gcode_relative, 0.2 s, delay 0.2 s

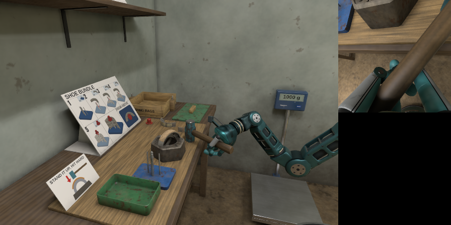R 658 -76 15, 68 7 -73, -51 -66 -55, 19, tips 0 30 103, -14 -8 120, 7 -4 139. Base. Camera 783 730 501, 3 -94 -35, -100 -3 -2

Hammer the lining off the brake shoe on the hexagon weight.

G91 G1 X0.0 Y0.0 Z0.0 A0.0 B0.0 C0.0 S0.0
M100 (thumb) 0.0 -8.9 10.5
M100 (index) 6.4 3.2 6.1
M100 (middle) 2.0 -1.8 -2.8
